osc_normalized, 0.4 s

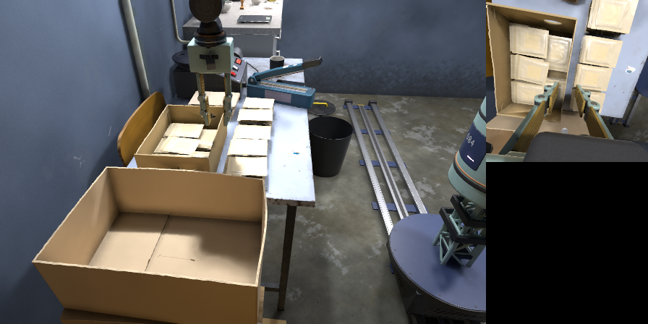R 976 54 917, 0 0 -100, -100 -3 0, 47. Base. Camera 774 926 1409, 11 -79 -61, -99 -12 -2

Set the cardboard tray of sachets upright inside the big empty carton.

[0.006, -0.056, -0.312, 0.012, 0.003, -0.022, 0.66, 0.000, 0.000, 0.000]
